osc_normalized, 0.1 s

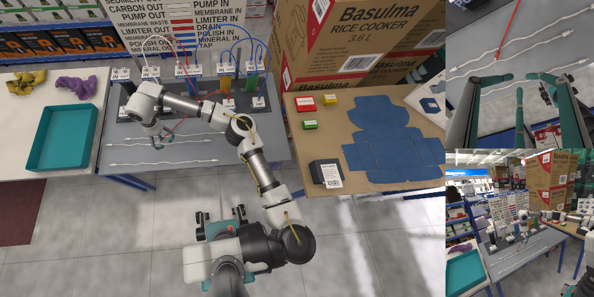R 551 211 908, 0 1 -100, -84 -54 -1, 32, tips 0 -23 200, 20 11 199, -19 11 200. Base. Camera 154 -15 1739, 35 -5 -93, -16 -99 0

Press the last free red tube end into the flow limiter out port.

[0.000, 0.000, 0.000, 0.000, 0.000, 0.000, 0.63, 0.000, 0.000, 0.000, 0.000, 0.000, 0.000, 0.000, 0.000, 0.000, 0.069, 0.087, 0.000]
